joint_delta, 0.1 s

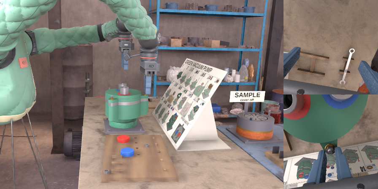R joints -50 139 48 119 111 -66 59, 669 -184 147, 0 0 -100, -6 100 0, 17. L joints 99 46 -84 126 -79 96 -96, 593 120 206, 0 0 -100, -6 100 0, 110. Torso joints 547. Camera 508 -1324 389, 12 97 -22, 99 -11 3

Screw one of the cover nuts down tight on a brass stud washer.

R474486536504477477222500
